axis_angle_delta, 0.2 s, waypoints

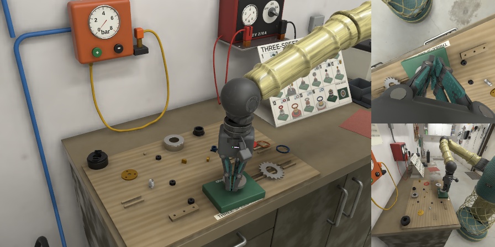R 580 -160 90, 0 0 -100, 87 49 0, 4. Camera 251 449 654, 53 -68 -51, -78 -62 1

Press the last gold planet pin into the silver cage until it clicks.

position: 0.0 0.0 -0.8; rotation: 0.63 0.77 -0.05 0.1; gripper: 0.0
